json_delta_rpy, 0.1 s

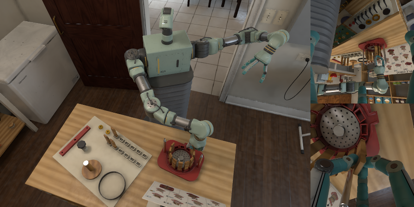R 568 52 161, -6 -4 -100, -10 99 -4, 6, tips 0 -16 146, 6 4 144, -8 5 144. L 257 467 362, 22 -54 -82, 65 71 -29, 142, tips 0 82 147, 71 -41 147, -71 -41 147. Base. Camera 1009 -220 1279, -58 7 -81, 18 98 -4

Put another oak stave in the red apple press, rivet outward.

{"right": {"position": {"x": 0.3, "y": -0.2, "z": -1.4}, "grip": 0.00}}
